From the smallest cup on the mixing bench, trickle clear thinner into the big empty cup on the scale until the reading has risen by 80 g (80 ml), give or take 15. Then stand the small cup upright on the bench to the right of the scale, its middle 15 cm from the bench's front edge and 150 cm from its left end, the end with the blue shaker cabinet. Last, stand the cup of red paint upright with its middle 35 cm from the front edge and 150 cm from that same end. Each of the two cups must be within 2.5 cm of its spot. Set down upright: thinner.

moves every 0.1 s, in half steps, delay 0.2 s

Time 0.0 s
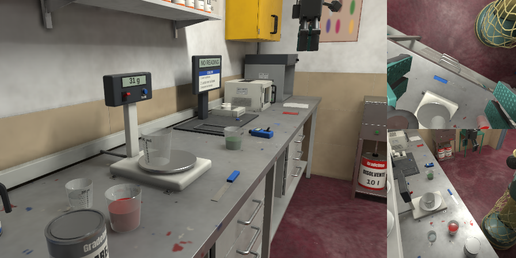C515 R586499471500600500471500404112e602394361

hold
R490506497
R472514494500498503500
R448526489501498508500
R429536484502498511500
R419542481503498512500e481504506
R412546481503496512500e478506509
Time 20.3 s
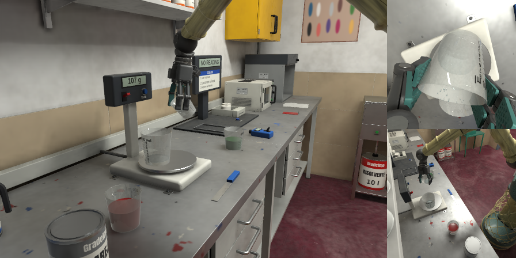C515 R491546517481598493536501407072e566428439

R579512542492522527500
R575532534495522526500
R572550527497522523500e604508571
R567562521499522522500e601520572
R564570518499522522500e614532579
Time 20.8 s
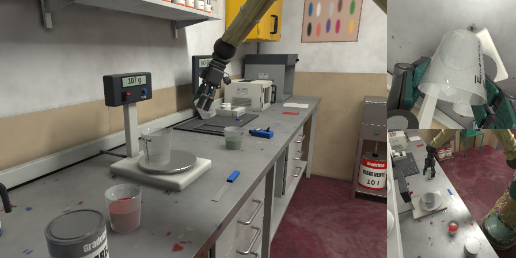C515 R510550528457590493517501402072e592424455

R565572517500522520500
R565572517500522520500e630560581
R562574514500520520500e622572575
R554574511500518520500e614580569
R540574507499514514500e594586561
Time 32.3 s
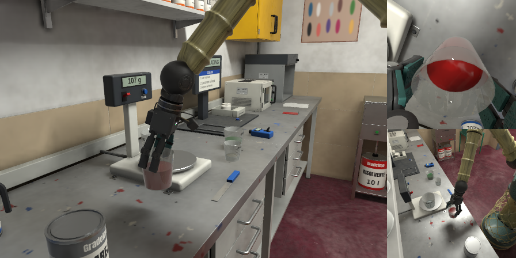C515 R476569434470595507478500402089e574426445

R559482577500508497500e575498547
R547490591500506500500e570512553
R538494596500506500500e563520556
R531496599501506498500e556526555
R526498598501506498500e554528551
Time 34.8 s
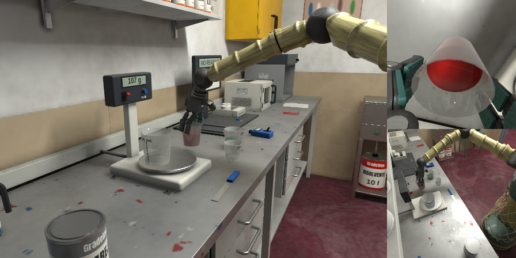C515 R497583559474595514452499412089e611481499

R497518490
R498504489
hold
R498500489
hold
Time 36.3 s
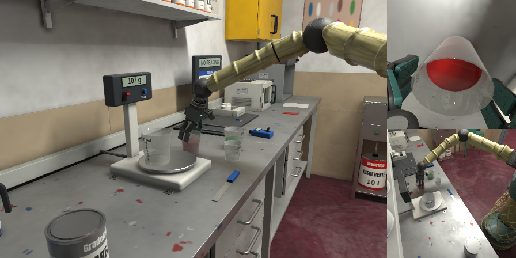C515 R496591560473595515452500412112e609486501

hold
R502496501
R504480498
R506456495
R510430493
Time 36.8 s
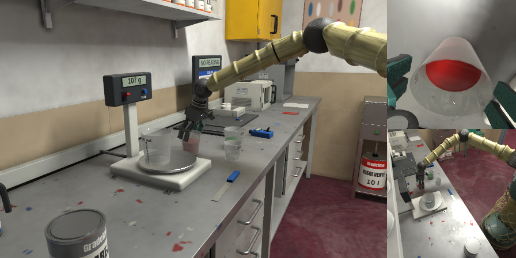C515 R496590560473595515452500412112e610487501

R512410491
R513404490e532462494
R511410488
R507422488
R506442489
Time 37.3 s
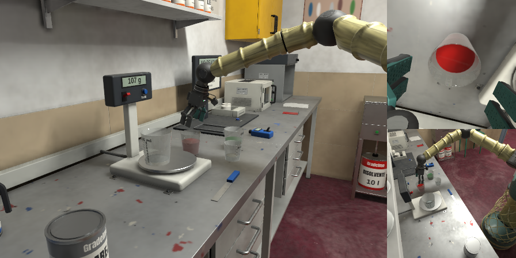C515 R500570559473595515452500412112e620478500

R502468491
hold
hold
hold
hold
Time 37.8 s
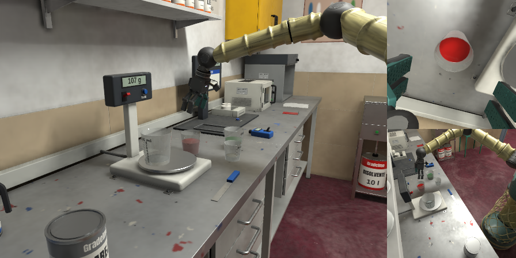C515 R501560557473595515452500412112e622475499

hold
R503502502
R502502504
hold
hold
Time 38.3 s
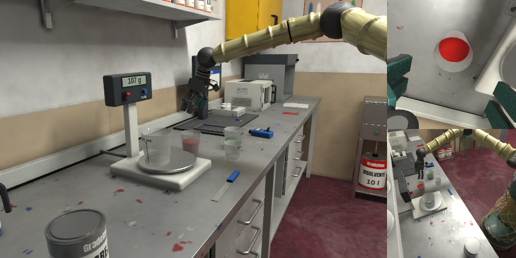C515 R501560557473595515452500412112e622476500

hold
hold
hold
hold
hold
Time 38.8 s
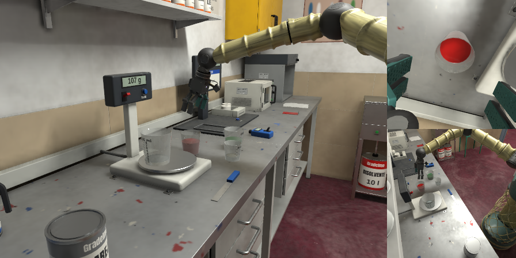C515 R501560558473595515452500412112e622476500

hold
hold
hold
hold
hold
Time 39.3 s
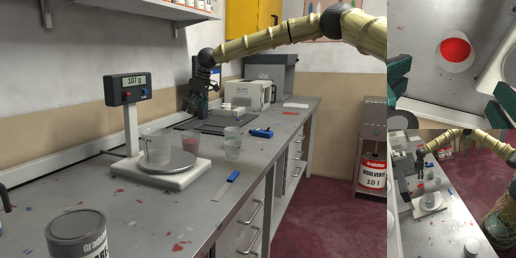C515 R501560558473595515452500412112e622475499

hold
hold
hold
hold
hold
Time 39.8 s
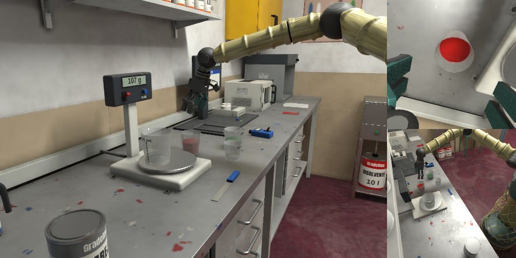C515 R501560558473595515452500412112e622475499

done
